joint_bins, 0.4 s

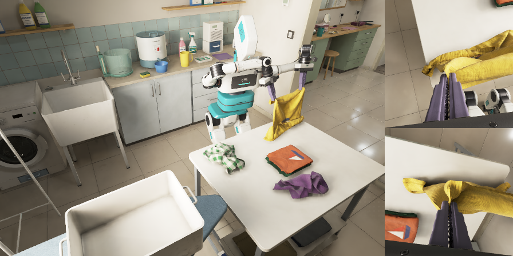R joints 124 12 -88 98 -68 76 -107, 389 89 247, 22 29 -93, -29 93 22, 3. L joints 134 82 -88 121 -66 108 -128, 343 343 261, 29 -11 -95, 9 -99 14, 3. Torso joints 260. Base. Camera 1493 -814 952, -78 24 -57, 31 95 -3

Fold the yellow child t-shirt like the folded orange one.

141 139 142 120 136 129 111 3 137 116 151 102 136 139 119 0 127 128 128 128
